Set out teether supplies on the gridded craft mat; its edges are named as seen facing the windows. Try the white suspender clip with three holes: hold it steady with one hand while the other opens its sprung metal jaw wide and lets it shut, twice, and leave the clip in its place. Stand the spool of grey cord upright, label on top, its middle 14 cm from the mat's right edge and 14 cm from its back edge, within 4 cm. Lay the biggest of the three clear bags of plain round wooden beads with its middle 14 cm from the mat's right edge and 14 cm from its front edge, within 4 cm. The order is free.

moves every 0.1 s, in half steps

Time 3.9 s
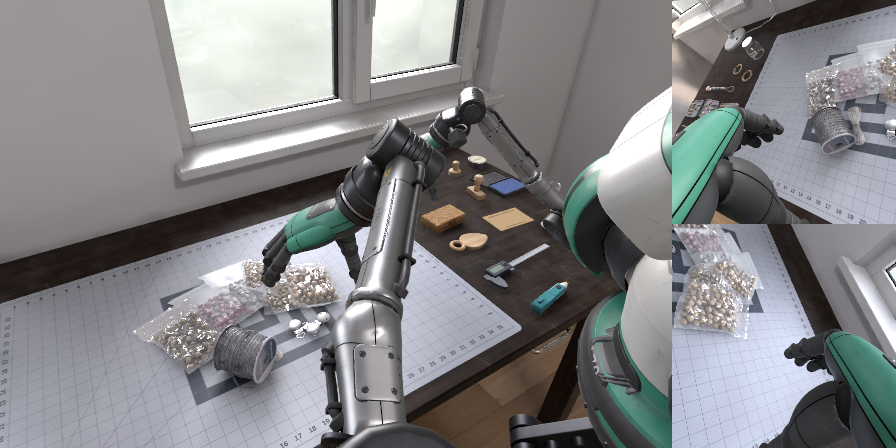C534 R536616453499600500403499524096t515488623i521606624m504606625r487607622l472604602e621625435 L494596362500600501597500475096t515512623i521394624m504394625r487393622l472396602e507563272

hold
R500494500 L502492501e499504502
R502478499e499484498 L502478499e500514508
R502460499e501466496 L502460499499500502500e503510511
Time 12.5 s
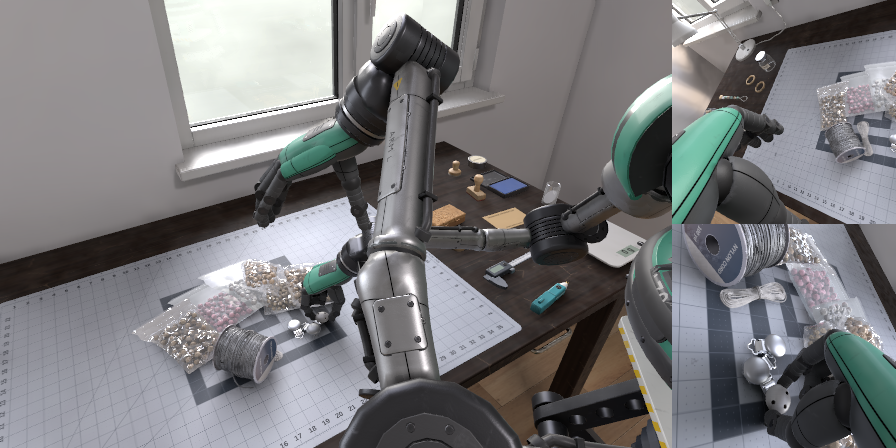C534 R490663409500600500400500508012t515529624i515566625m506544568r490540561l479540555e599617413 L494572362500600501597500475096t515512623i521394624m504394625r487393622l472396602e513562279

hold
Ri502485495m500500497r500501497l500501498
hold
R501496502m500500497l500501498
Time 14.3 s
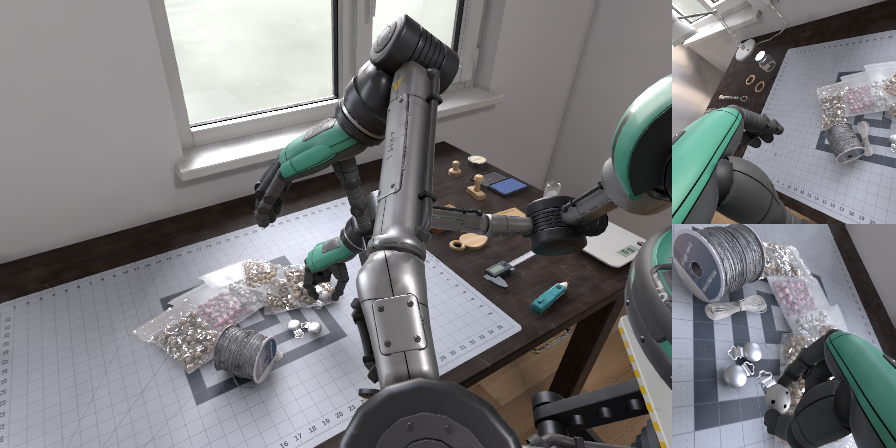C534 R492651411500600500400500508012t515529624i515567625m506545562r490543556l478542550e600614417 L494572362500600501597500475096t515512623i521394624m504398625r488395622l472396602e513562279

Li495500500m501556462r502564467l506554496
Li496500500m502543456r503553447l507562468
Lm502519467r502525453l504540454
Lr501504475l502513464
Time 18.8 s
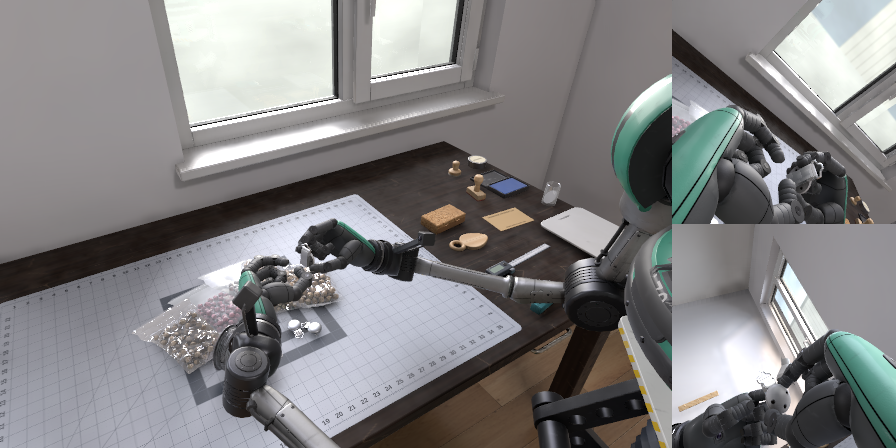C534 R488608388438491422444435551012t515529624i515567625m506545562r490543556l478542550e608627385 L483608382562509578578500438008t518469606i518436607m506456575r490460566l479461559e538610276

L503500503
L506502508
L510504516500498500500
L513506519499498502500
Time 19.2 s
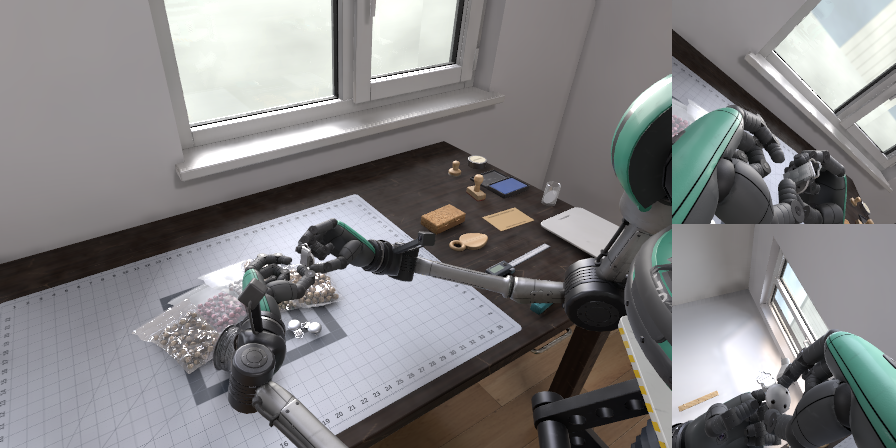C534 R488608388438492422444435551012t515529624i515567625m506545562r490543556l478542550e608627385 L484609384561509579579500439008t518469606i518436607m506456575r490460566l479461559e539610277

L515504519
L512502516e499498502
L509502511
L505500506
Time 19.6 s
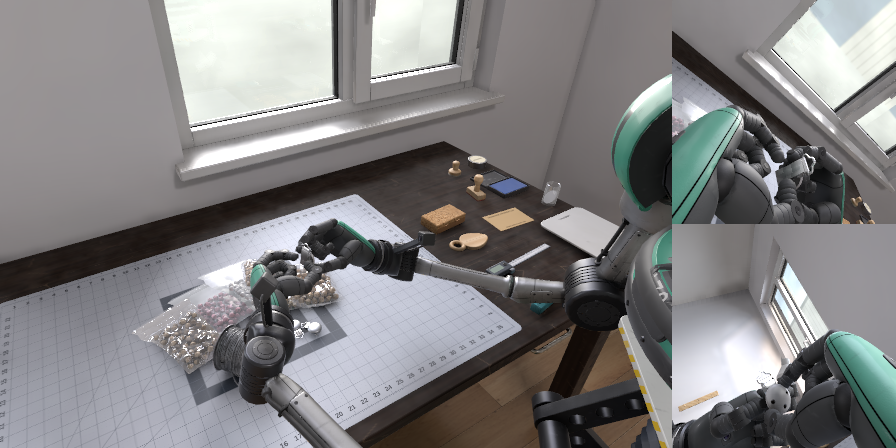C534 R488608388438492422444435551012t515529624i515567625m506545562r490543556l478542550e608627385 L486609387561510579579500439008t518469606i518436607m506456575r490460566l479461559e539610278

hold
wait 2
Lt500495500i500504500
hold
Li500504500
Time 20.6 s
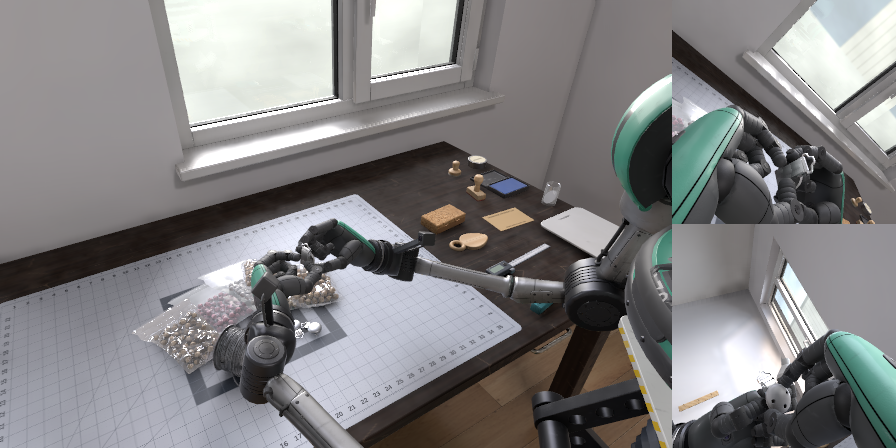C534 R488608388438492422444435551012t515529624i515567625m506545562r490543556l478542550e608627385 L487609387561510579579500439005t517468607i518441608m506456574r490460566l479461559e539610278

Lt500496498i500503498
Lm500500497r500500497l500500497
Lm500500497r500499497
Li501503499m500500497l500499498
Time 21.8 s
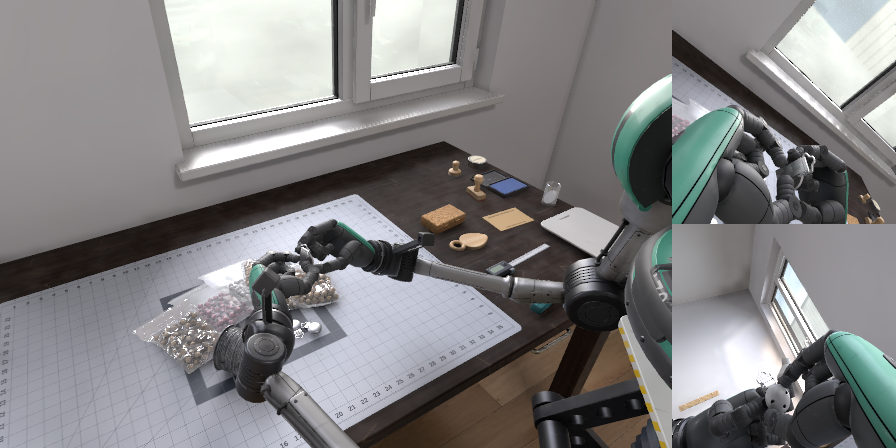C534 R488608388438492422444435551012t515529624i515567625m506545562r490543556l478542550e608627384 L486609386560514578579500439002t517466606i519442608m506456569r490459561l478460555e538609275

L491492489472496523500
L491492489472494523500
L492492491478496518500
L495494494483498514500
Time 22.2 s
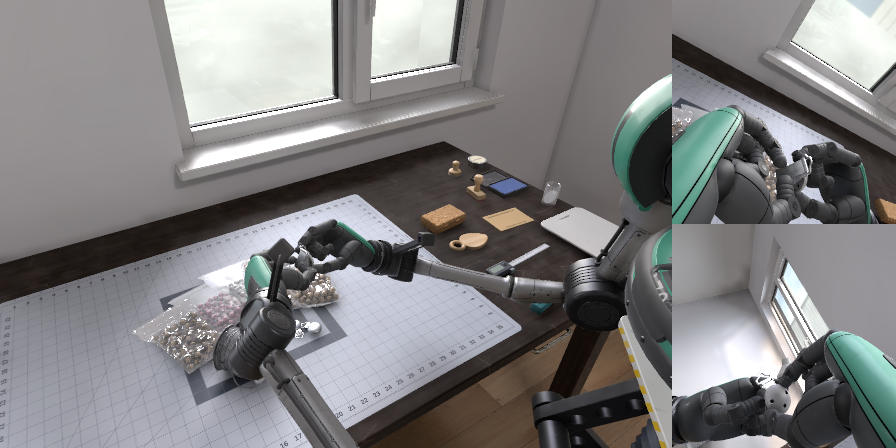C534 R488608388438492422444435551012t515529624i515567625m506545562r490543556l478542550e608627385 L485609384554538575581501442001t517466606i518442608m506456569r490459561l478460555e533605270

L497496497491498508500
hold
hold
L501500498504500495500
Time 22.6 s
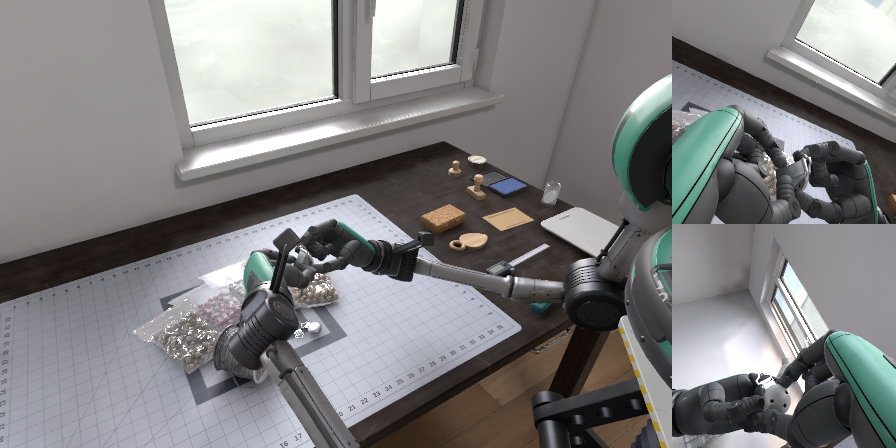C534 R488608388438492422444435551012t515529624i515567625m506545562r490543556l478542550e608627385 L484609384552543574582502442001t517466606i518442608m506456569r490459561l478460555e532604269

L500502500511502491500
L501504502519504487500
L503506505522504482500
L505508506525504479500
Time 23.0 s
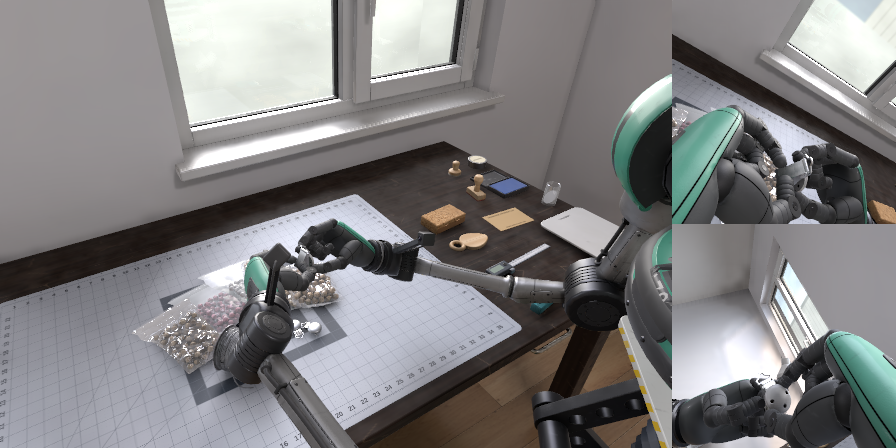C534 R488608388438492422444435551012t515529624i515567625m506545562r490543556l478542550e608627385 L485609385556531577580501441001t517466606i518442608m506456569r490459561l478460555e534607272

L505506506525504479500
L505504506522502484500
L505502506516502488500
hold
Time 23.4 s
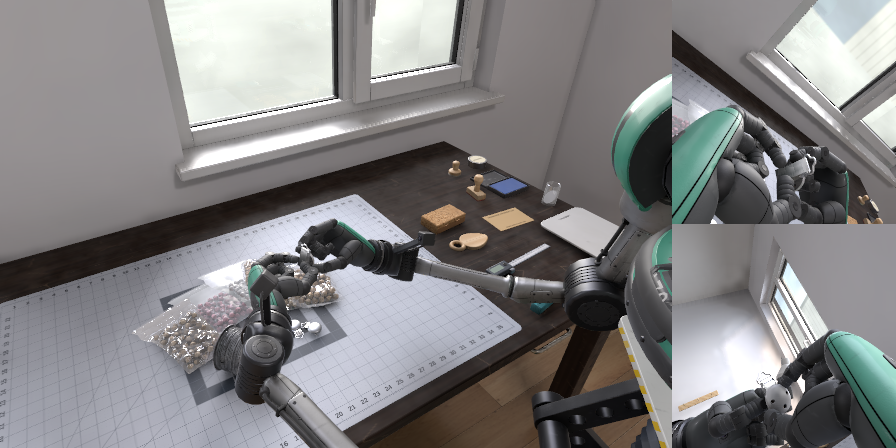C534 R488608388438492422444435551012t515529624i515567625m506545562r490543556l478542550e608627385 L486609386561512579579500439002t517466606i518442608m506456569r490459561l478460555e538610277

L502500501503500497500
Lt501495498
hold
L498500499
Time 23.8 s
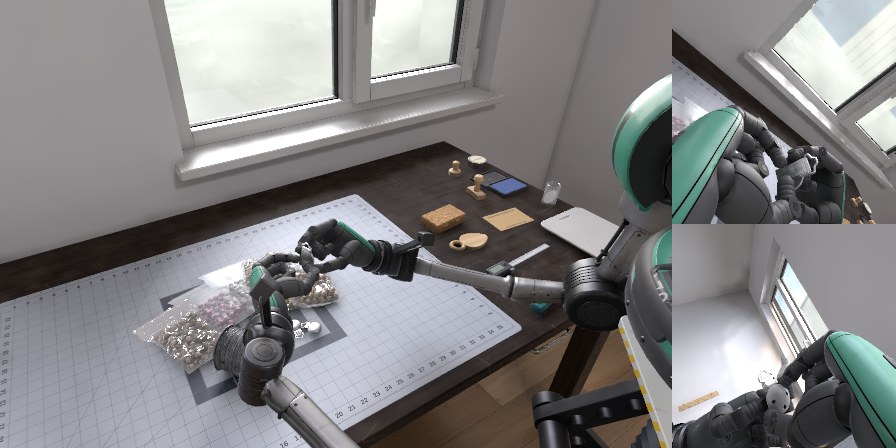C534 R488608388438492422444435551012t515529624i515567625m506545562r490543556l478542550e608627385 L486609386561510579579500439002t517466607i518442608m506456569r490459561l478460555e539610277

hold
L497498497498500501500t501494497i501505498m500500498r500499498l500500499
L495498494494500506500
L494496492488498511500t501492496i501506497m500500497r500499497l500499498
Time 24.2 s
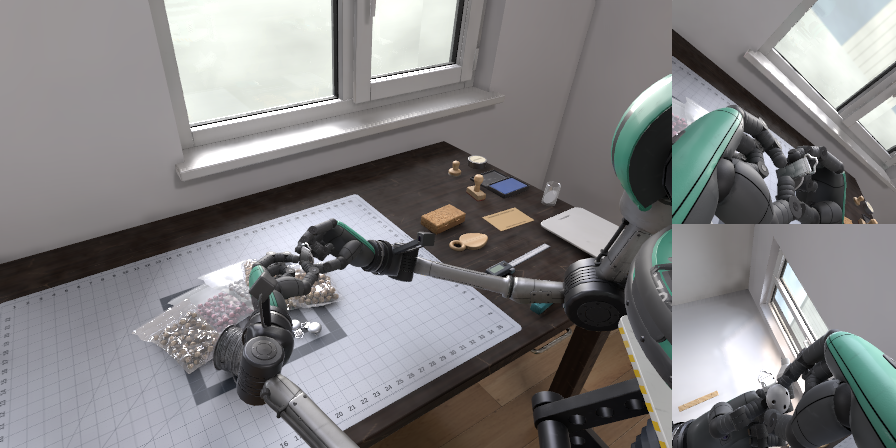C534 R488608388438491422444435551012t515529624i515567625m506545562r490543556l478542550e608627385 L486609386561511579579500439002t517466607i518442608m506456568r490458560l478460555e538610277

L494494492483496516500
L492494491478496516500
L492494491476496518500t501491495i501507496m500499498r500499498l500500498
L495494494475496520500e473476471
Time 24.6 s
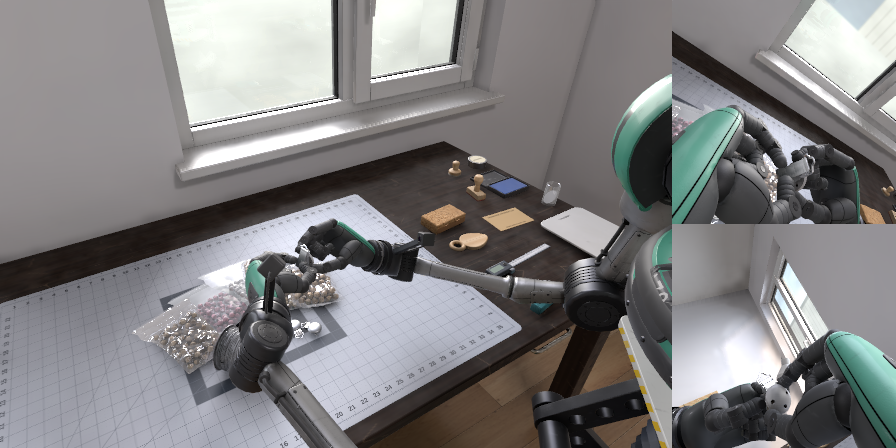C534 R488608388438492422444435551012t515529624i515567625m506545562r490543556l478542550e608627385 L485609385557529577580501441002t517466606i518442608m506456565r490458558l478459553e535607272

L497494495480496517500
L497496495486498512500
L499496498491498508500t500497500
Lt500498500i500503499
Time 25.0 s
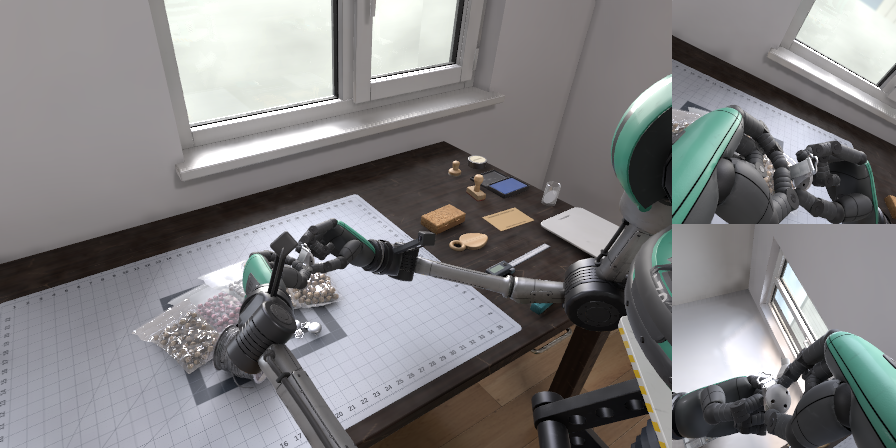C534 R488608388438492422444435551012t515529624i515567625m506545562r490543556l478542550e608627385 L484609384552543574582502442000t518459603i519447605m506455564r490457556l478459551e532604269

Lt500501504i500502503m500501511r500503510l501502508
Lt500500503i500502502
Lt500498502
Lt500499500
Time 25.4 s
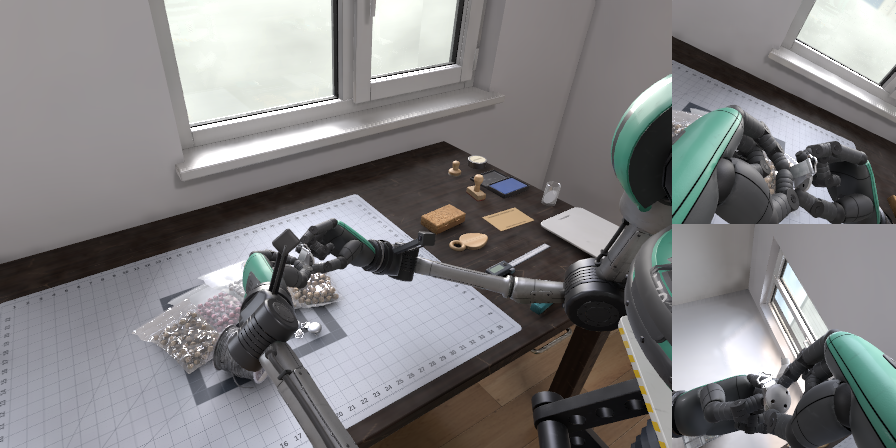C534 R488608388438492422444435551012t515529624i515567625m506545562r490543556l478542550e608627385 L484609384551543574582502442000t518460606i519448608m507457574r490460566l479461559e531604269

Lt500498499i501503498m500500498r500499498l500500499
Lm500500497r500500497l500500498
L500500500502500499500m500500497l500500497
L502500501506502495500m500500497r500500497
L503502503511502491500m500500497l500499498
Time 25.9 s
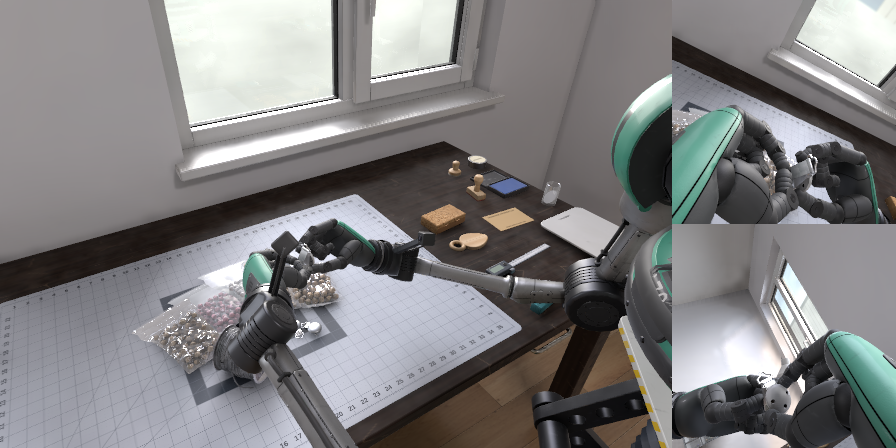C534 R488608388438492422444435551012t515529624i515567625m506545562r490543556l478542550e608627385 L484609384552541575581502442000t518460606i520448608m507456571r490460563l478461557e532604269

L505504506517504484500
L506506506522504482500r500499499
L506506506525504480500t500497499i500504498
L505504506522504484500t501494497i501506496m500500499r500499498l501500499
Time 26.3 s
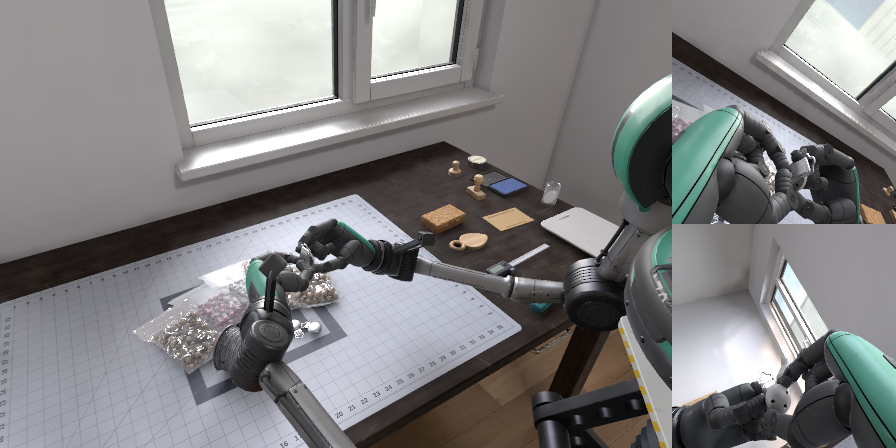C534 R488608388438492422444435551012t515529624i515567625m506545562r490543556l478542550e608627385 L485609385557527577580501440000t518459606i520448608m507456569r490459561l478460555e536608273

L505504506517502486500t501493496i501508495m500500497r499499497l501499498
Rt501514496i503484495 L503502505511502491500
Lt501493496m500500497r500499497l500499498
Lm500500497l500500498
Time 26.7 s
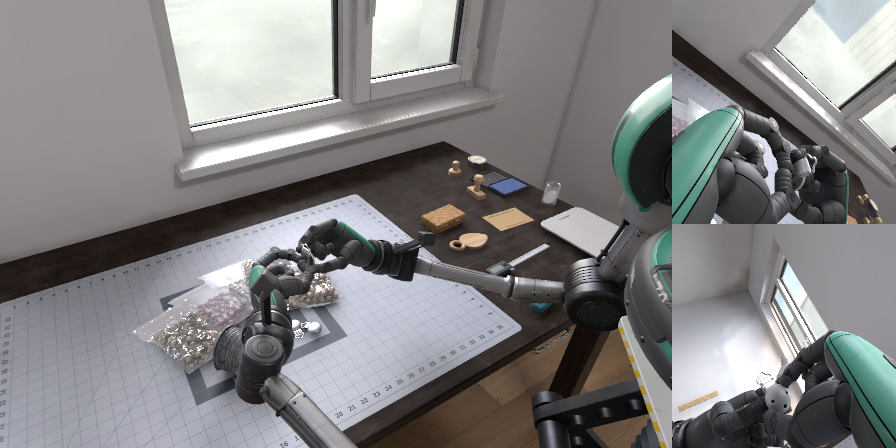C534 R488608388438492422444435551012t515529624i516566625m506545562r490543556l478542550e608627385 L486609386561513578579500439000t518459606i522450607m507456566r490458558l479459553e538610276

Lm500499498r500499498l500500498
Lm500499498
Lt500498498i498503498m500499498r499499498l500499498
L499500498t500500499i498501499m500499500r500500499l500499500
L494500492502500499500i498500499m500500502r500501501l500500501
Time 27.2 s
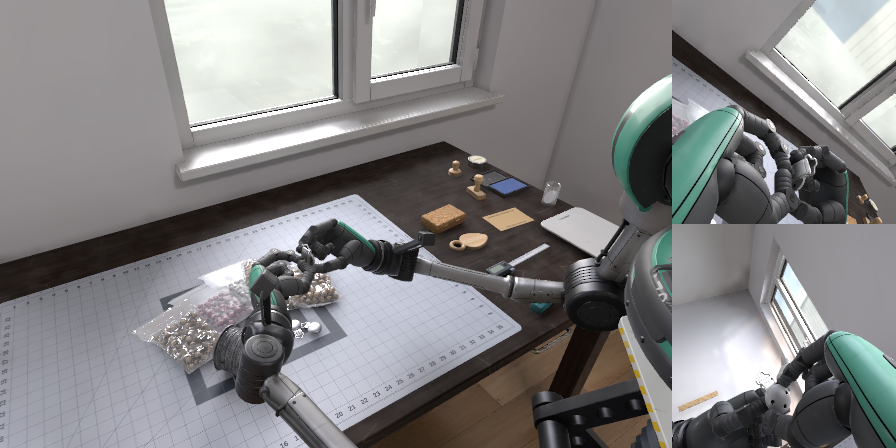C534 R488608388438492422444435551012t515529624i516566625m506545562r490543556l478542550e608627385 L486609386561513578579500439000t517460605i520449608m507455562r490457556l478458551e538609276

L486498479503500497500m500501504r500501503l501501503
L478496464503500497500i500501499r500501503
R501502502503500497500 L473492444503500497500m500501503r500501503l501501502
R503508505508500494500e513498525 L471490424
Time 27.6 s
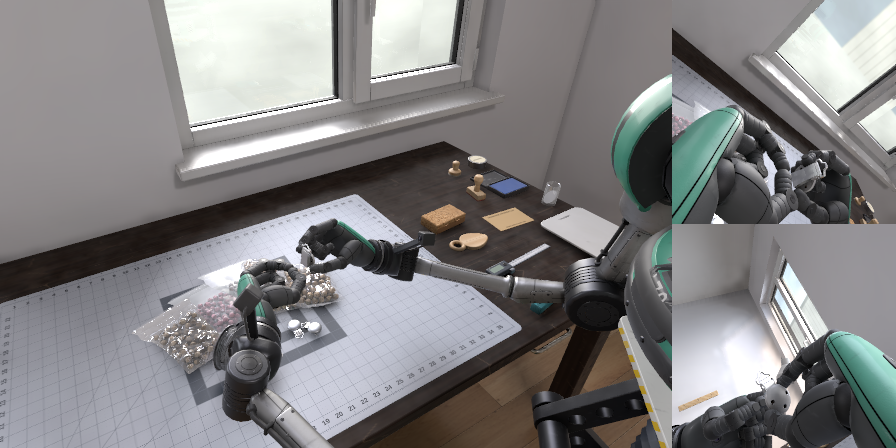C534 R488608388438492422444435551012t515529624i516566625m506545562r490543556l478542550e608627385 L482609379561510579579500439000t517460605i520448607m507456567r490458559l479459554e538609274

R503514509515502486500e523494541 L474484406
R504520514520502481500e528492551 L479478397l500500501
R505524516526502477500t502515495i501485495 L482476394
R507528519529502475500 L482476394502502499500
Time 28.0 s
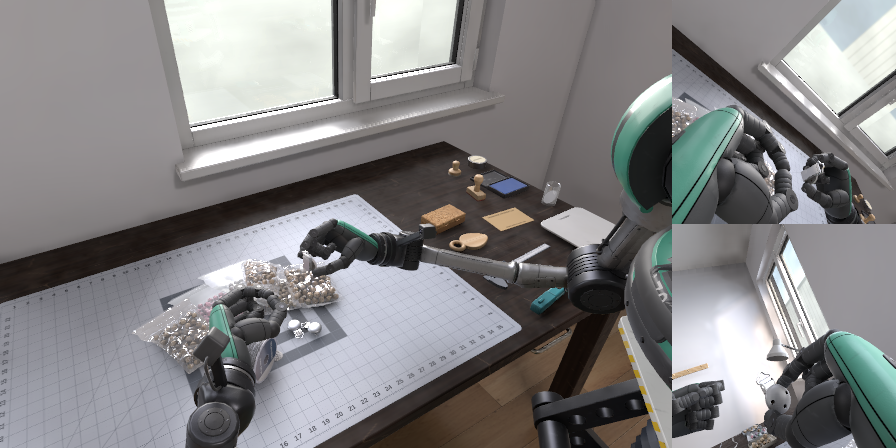C534 R488612390437507422438436545012t515529624i516566625m506545562r490543556l478542550e613625395 L478605362560510579579500439000t517460605i520448607m507456568r490459560l479460554e538610261

R504528520529502475500 L483476392
R504528520529502475500 L483476392e501486442
R503528518529502473500 L484478397e500482446
R504528516531502474500 L483478405i500502499e500482454
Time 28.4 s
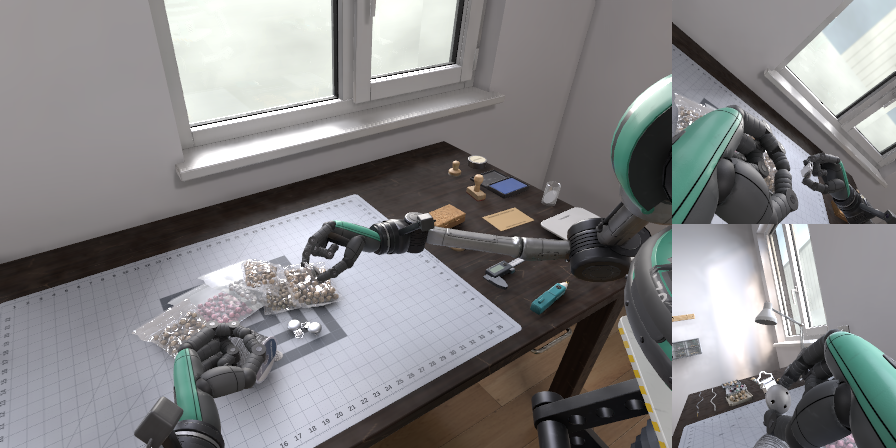C534 R489619394440533427427440533012t516528624i515566625m506545562r490543556l478542550e618620409 L474601340561509579579500439000t517460605i520448607m507456568r490459560l478460555e539607249

R503528518531502474500 L489484428
R503528518529502473500 L492488451501502498500
R503528518529502473500 L497494476
R503528518529502475500e483404595
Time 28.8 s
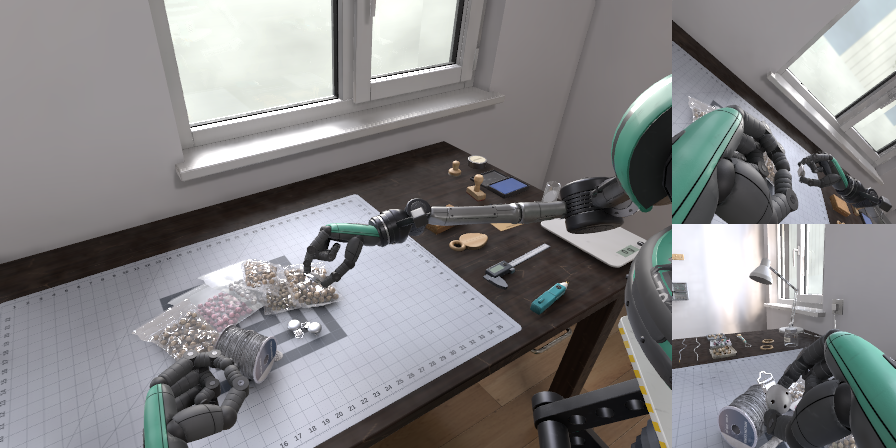C534 R490627398449561439416450521012t516528624i515566625m506545562r490543556l478542550e619607428 L472598326561509578579500438000t517460605i520448607m507456568r490459560l478460555e539605244

R505528518529502475500
R505528518529502475500
R503530518529502473500 L500500500
R501530517529504473500
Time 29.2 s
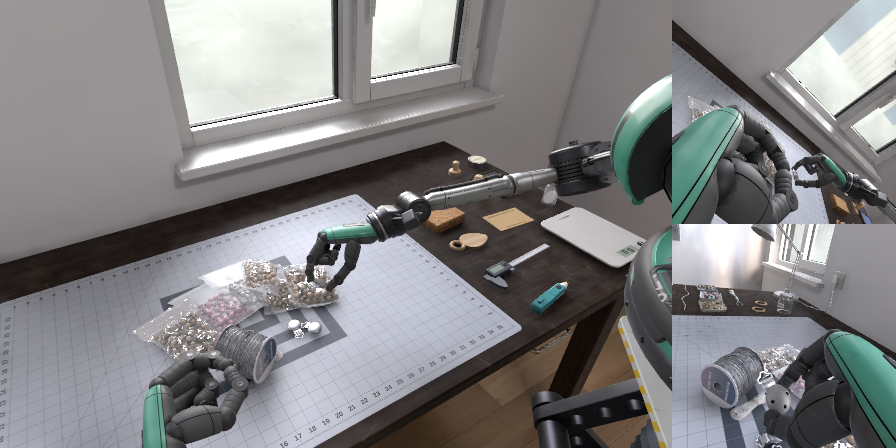C534 R491634402460579454408462513012t516528624i515566625m506545562r490543556l478542550e615596437 L472598326562508578578500438000t517460605i520448607m507456568r490459560l478460555e539605244

R499530516529504473500
R500530515529504473500
R501532517529502473500
R502532515529502473500
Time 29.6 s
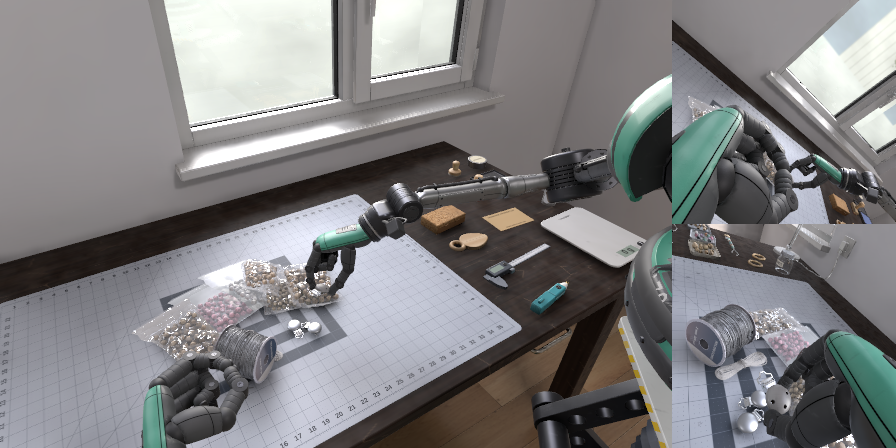C534 R492641406476593472403477510012t516528624i515566625m506545562r490543556l478542550e610598435 L472598326562509578578500438000t517460605i520448607m507456568r490459560l478460555e539605244

R502532515531502474500
R500532513529502475500
R500532515528502477500
R501536511524502478500
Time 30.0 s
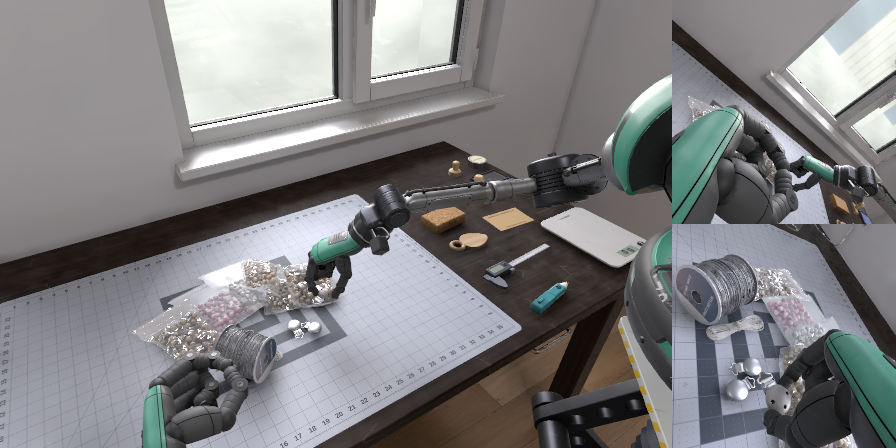C534 R492648410492599491401493508012t516528624i515566625m506545562r490543556l478542550e603600433 L472598326562509578579500438000t517460605i520448607m507456568r490459560l478460555e539605244

R502542507517502484500
R501548502511500491500
R501546502
R502542501
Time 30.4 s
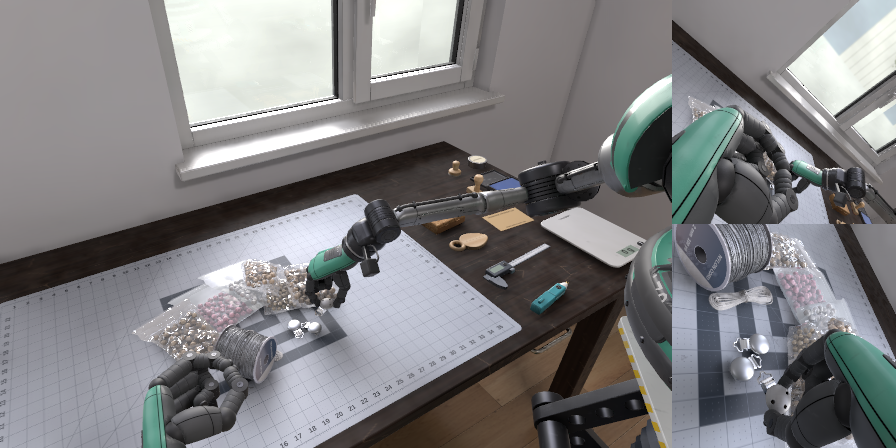C534 R493657411500600500400500508012t516528624i515566625m506545562r490543556l478542550e600603430 L472598326562509578579500438000t517460605i520448607m507456568r490459560l478460555e539605244

R502532501
R501524498
R500514500
R500508500
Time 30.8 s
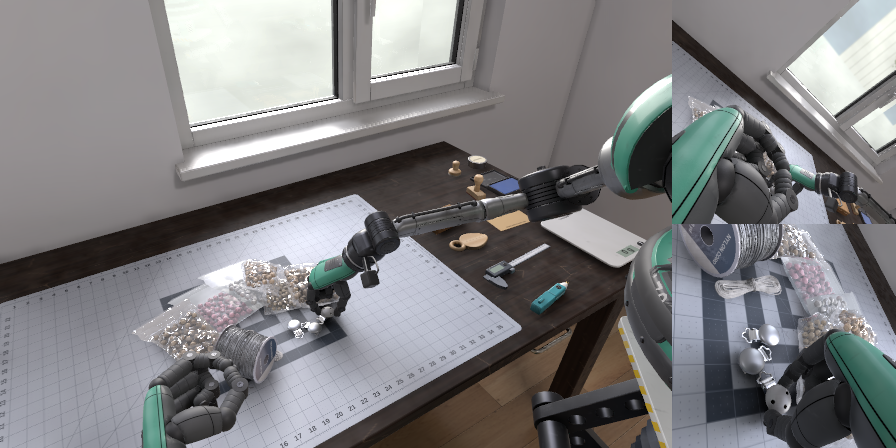C534 R493663411500600500400500508012t516528624i515566625m506545562r490543556l478542550e600604429 L472598326562509578579500438000t517460605i520448607m507456568r490459560l478460555e539605244

hold
R500502500
Rt500515496
hold
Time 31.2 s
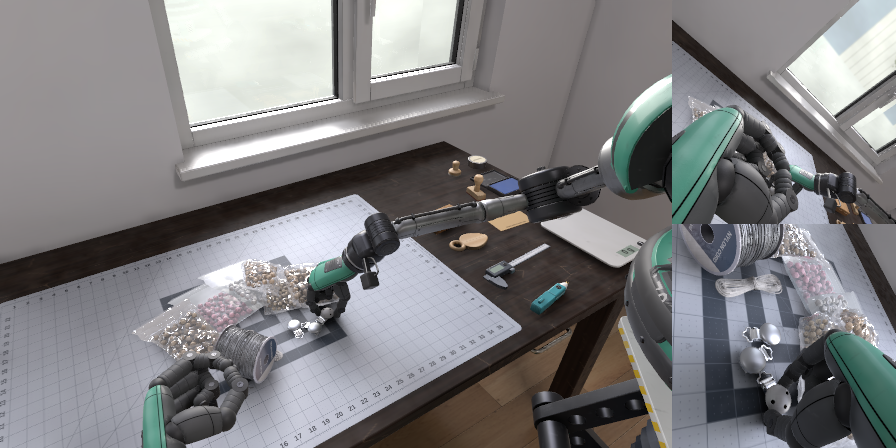C534 R493663411500600500400500508012t516528624i515566625m506545562r490543556l478542550e600605428 L472598326562509578579500438000t517460605i520448607m507456568r490459560l478460555e539605244

hold
hold
hold
Rt501514497i502488497
Rt501506499i501495499
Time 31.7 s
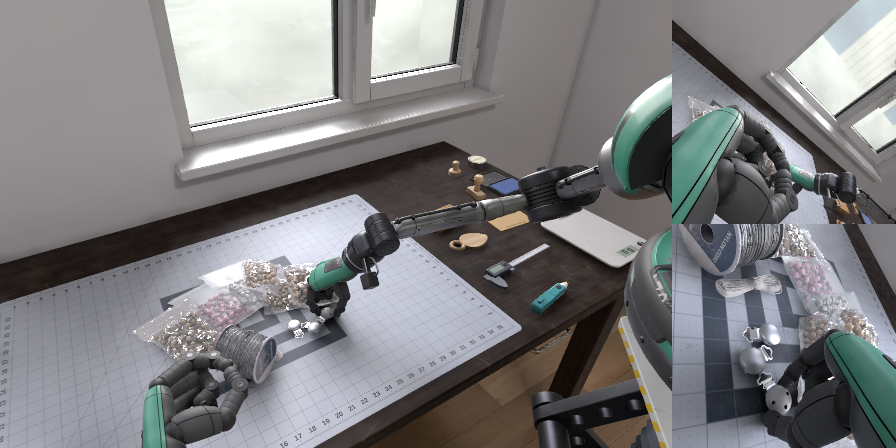C534 R493663411500600500400500508012t515528624i515566625m506545562r490543556l478542550e600605428 L472598326562508578578500438000t517460605i520448607m507456568r490459560l478460555e539605244

Rt500499500i500501500
Ri500501500
Rt500498500i500501500
Rt500498500i500502500
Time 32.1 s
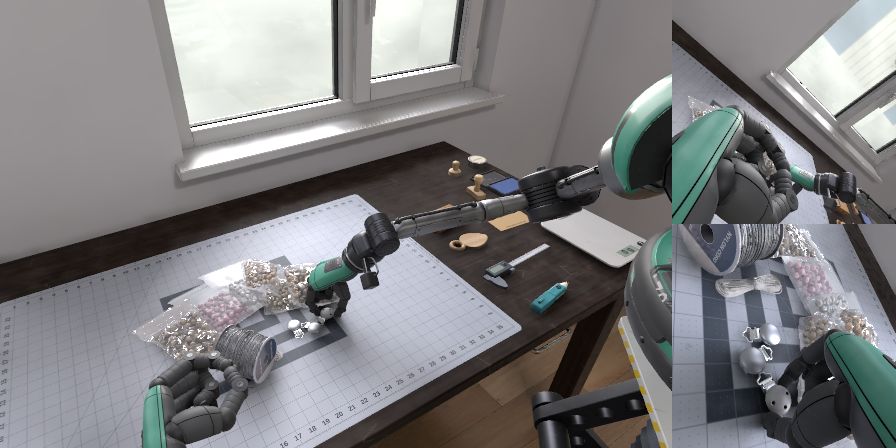C534 R493663411500600500400500508016t515526624i515568625m506545562r490543556l478542550e600605428 L472598326562508578578500438000t517460605i520448607m507456568r490459560l478460555e539605244

Rt500495500i500504500m500500501
Rt500494500i500507500m500499505r500499502l500499501
Ri500505500m500499506r500498506l501498505
Ri500502500m500500506r500498504l501497505
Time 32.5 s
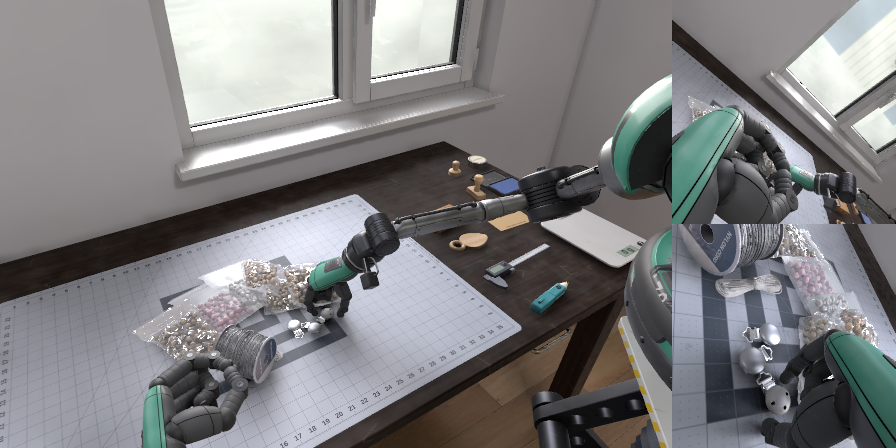C534 R493663411500600500400500508024t514520624i515574625m506544567r490542559l478540553e600604428 L472598326562508578578500438000t517460605i520448607m507456568r490459560l478460555e539605244

Rm500500506r500498507l501498506
R500494500m500500505
R500488500m500499504r500499505l500500503
R500474500e498486512
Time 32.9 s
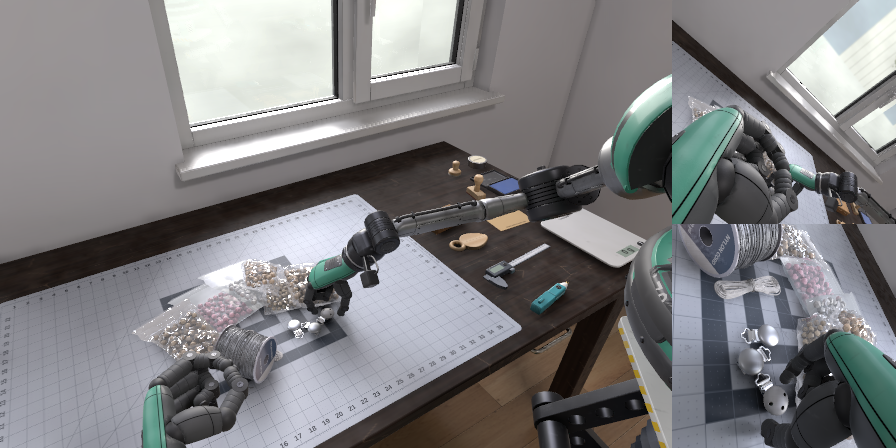C534 R493662411500600500400500508024t514520624i515574625m506544573r490540565l479539558e600604429 L472598326562508578578500438000t517460605i520448607m507456568r490459560l478460555e539605244

R500458500l500500502
R500436500m500500501
R500422500
R500426500
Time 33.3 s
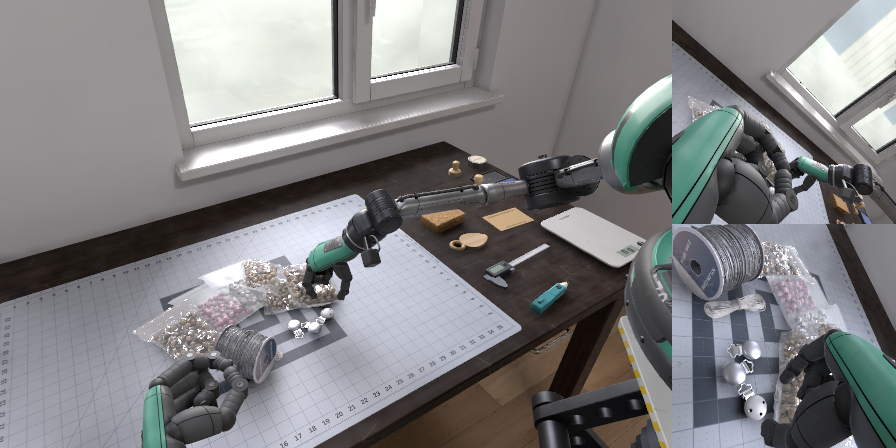C534 R493649411500600500400500508024t514520624i515574625m506543574r490540566l479539560e600600432 L472598326562508578578500438000t517460605i520448607m507456568r490459560l478460555e539605244

R498442499
R500468500
hold
hold
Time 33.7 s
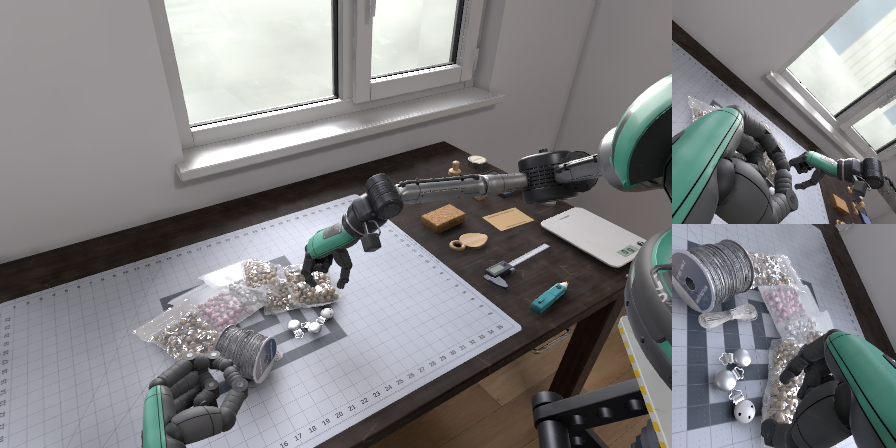C534 R493643411500600500400500508024t514520624i515574625m506543574r490540566l479539560e599598434 L472598326562508578578500438000t517460605i520448607m507456568r490459560l478460555e539605244

hold
Rt501499500i500501500
Rt500494501i500508502m500501506r500500503
Rt500483502i500519502m498509529r499500519l502497509
Rt500474500i504525500m498537547r497521547l500506533
Rt501474497i506523497m498559542r496553552l496535548
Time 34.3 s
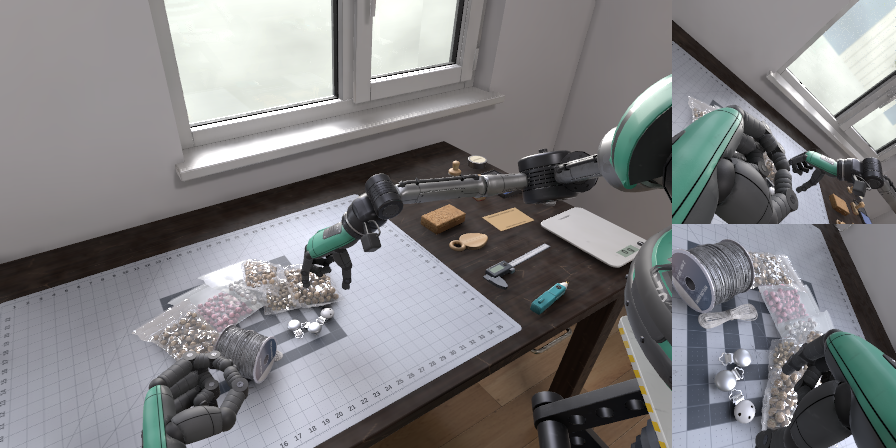C534 R493643411500600500400500508042t514509626i515587627m506546592r490538577l480536565e599598434 L472598326562508578578500438000t517460605i520448607m507456568r490459560l478460555e539605244

Rt501483497m499554522r498560536l490563534
Rm501528504r500548510l492557512
Rm500511500r501520499l497532496
Rr500510498l501511496
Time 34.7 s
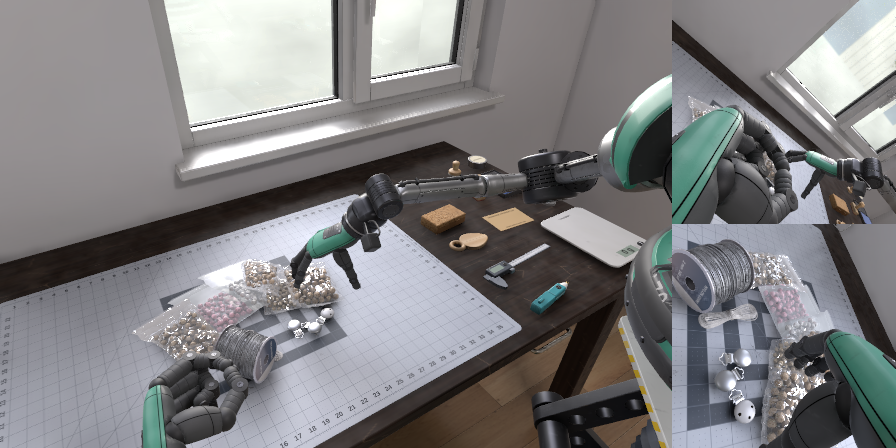C534 R493643411500600500400500508096t515488623i521605624m504603625r488602622l471599605e599598434 L472598326562508578578500438000t517460605i520448607m507456568r490459560l478460555e539605244

R500498500500502500500r500505499l501506497
R499498504500508500500
R497496510500514500500
R495496515500522500500
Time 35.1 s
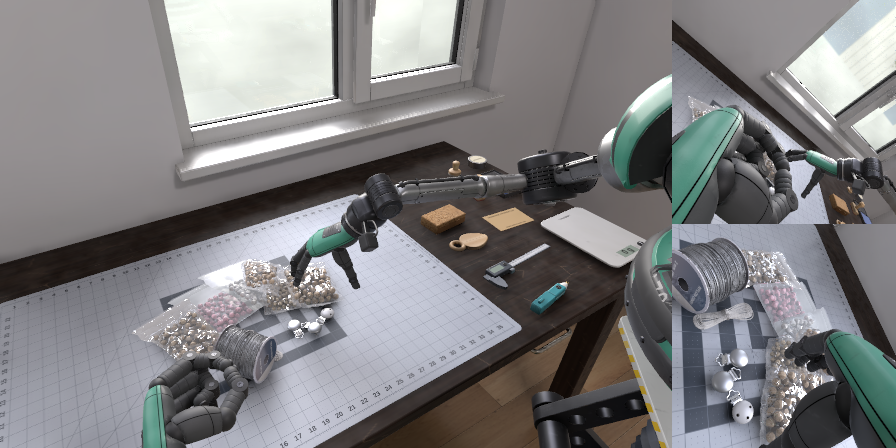C534 R493643412500600500401500513096t516488623i521606624m504606625r488607621l472604602e599599433 L472598326562508578579500438000t517460605i520448607m507456568r490459560l478460555e539605244

R492494520500530500500
R490494524500536500500
R490494524500538500500
R492496525502538501500
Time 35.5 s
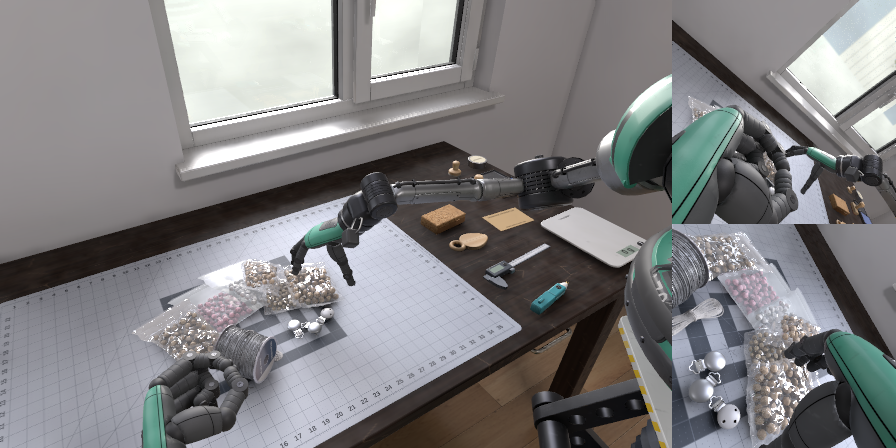C534 R491642417500600499407500536096t516487623i521606624m504606625r488607621l472604602e596601431 L472598326562509578579500438000t517460605i520448607m507456568r490459560l478460555e539605244

R492494525502538501500
R492494525502538501500
R490492524500538500500
R490494526500538500500
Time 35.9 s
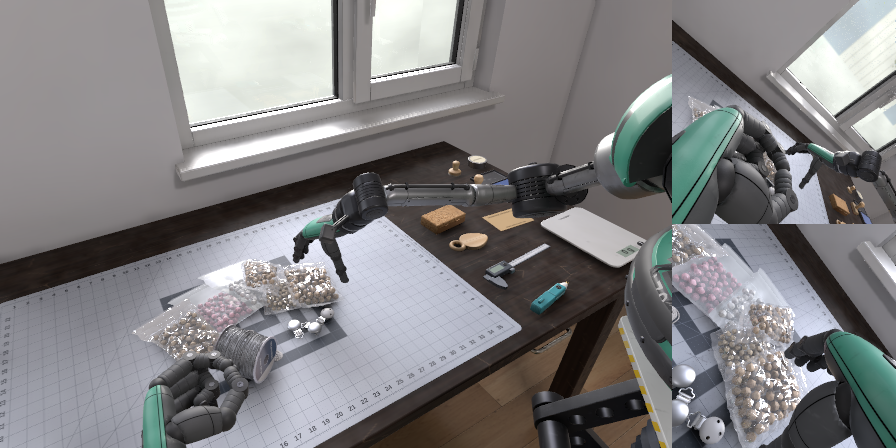C534 R489641421500600500417500556096t516487623i521606624m504606625r488607621l472604602e592603428 L472598326562509578579500438000t517460605i520448607m507456568r490459560l478460555e539605244

R490494524500538500500
R490494524502538499500
R490492524502538499500
R490494524500538500500
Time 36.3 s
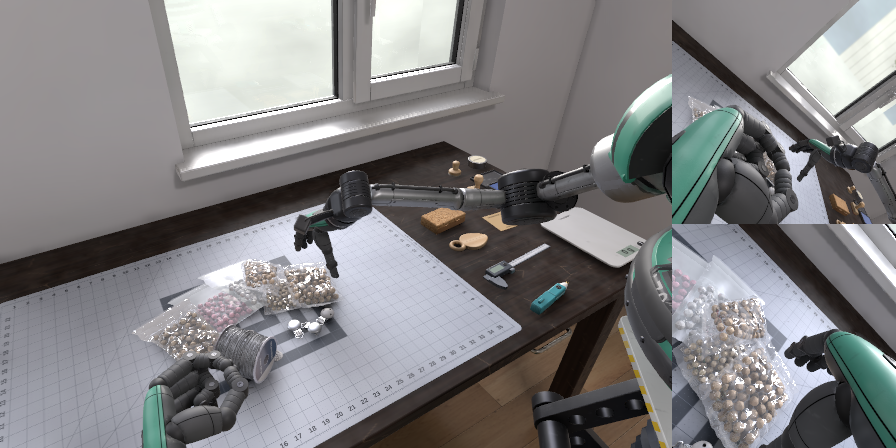C534 R487640427500600500438500579096t516487623i521606624m504606625r488607621l472604602e586604424 L472598326562509578579500438000t517460605i520448607m507456568r490459560l478460555e539605244

R490494524500536500500e469494486
R493494523502536501500
R494494521502532501500
R495496515500522500500
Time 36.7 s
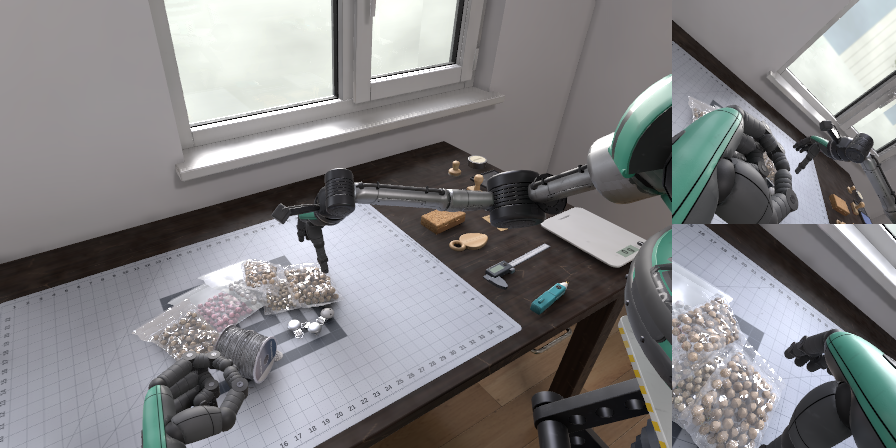C534 R485639432500600500460500591096t516487623i521606624m504606625r488607621l472604602e580603421 L472598326562509578579500438000t517460605i520448607m507456568r490459560l478460555e539605244

R497496510501514498500
R499498504
hold
hold
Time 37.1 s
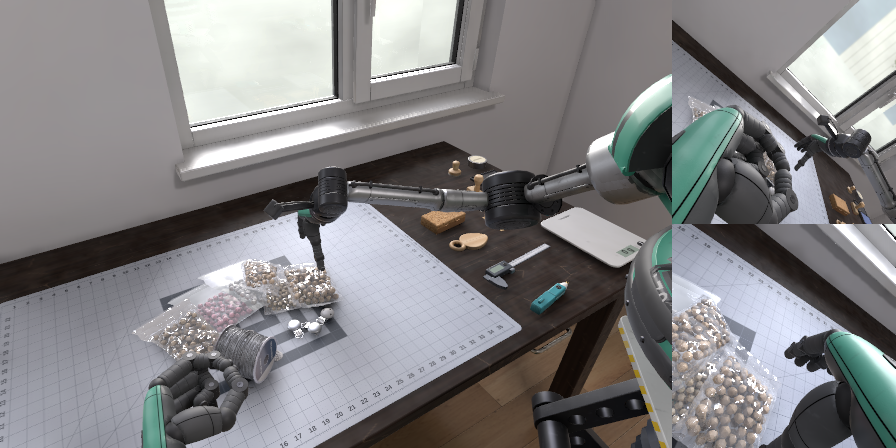C534 R485638433500600500466500594096t516487623i521606624m504606625r488607621l472604602e578602420 L472598326562508578579500438000t517460605i520448607m507456568r490459560l478460555e539605244

hold
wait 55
R500512500
R499526502
R501548502
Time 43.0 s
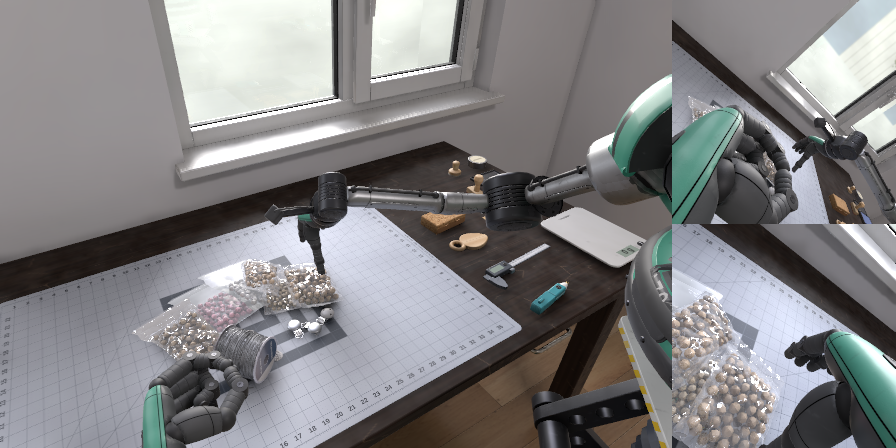C534 R485641433501600500465500594096t516487623i521606624m504606625r488607621l472604602e578603419 L472598326562508578579500438000t517460605i520448607m507456568r490459560l478460555e539605244

R501562504
R501568502
R501560502
R502550501
